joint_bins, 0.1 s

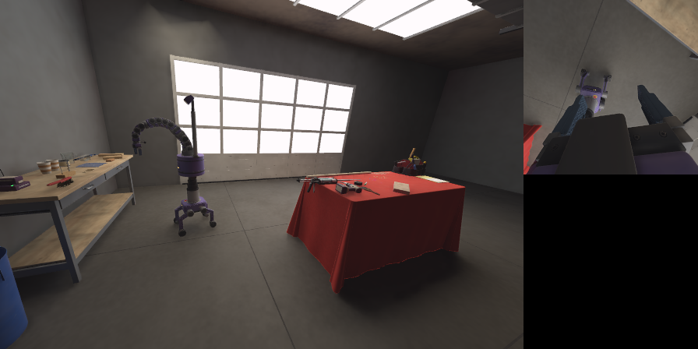R joints -8 13 16 18 -28 23 -27, 578 -110 191, 0 0 -100, 41 -91 0, 94. Torso joints 172. Base. Camera 558 2444 624, -56 -78 -28, -82 57 5

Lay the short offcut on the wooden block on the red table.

128 128 128 128 128 128 128 255 128 127 121 125
